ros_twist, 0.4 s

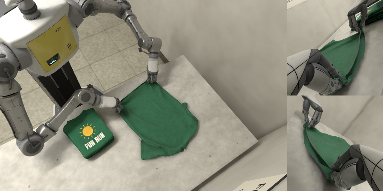R 421 37 36, 22 15 -96, 79 55 26, 0, tips 20 56 130, 25 65 137, 5 58 134, -11 54 132. L 469 314 36, 15 -21 -97, -56 79 -26, 0, tips 17 -43 135, 26 -57 136, 5 -53 136, -12 -52 132. Base. Camera 817 -301 1165, -25 39 -89, 81 58 3

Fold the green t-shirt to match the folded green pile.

right_twist: {linear: {x: 0.000, y: 0.000, z: 0.000}, angular: {x: 0.00, y: 0.00, z: 0.00}}
right_gripper: {position: 0.000}
right_thumb: {thumb_x: 0.000, thumb_y: 0.000, thumb_z: 0.000}
right_index: {index_x: 0.000, index_y: 0.000, index_z: 0.000}
right_middle: {middle_x: 0.000, middle_y: 0.000, middle_z: 0.000}
right_ring: {ring_x: 0.000, ring_y: 0.000, ring_z: 0.000}
left_twist: {linear: {x: 0.004, y: 0.029, z: -0.019}, angular: {x: 0.00, y: 0.00, z: 0.00}}
left_gripper: {position: 0.000}
left_thumb: {thumb_x: -0.005, thumb_y: 0.017, thumb_z: 0.016}
left_index: {index_x: 0.003, index_y: -0.013, index_z: 0.006}
left_middle: {middle_x: 0.001, middle_y: -0.008, middle_z: 0.004}
left_ring: {ring_x: 0.000, ring_y: -0.004, ring_z: 0.000}
cmd_vel: {linear: {x: 0.000, y: 0.000}, angular: {z: 0.000}}
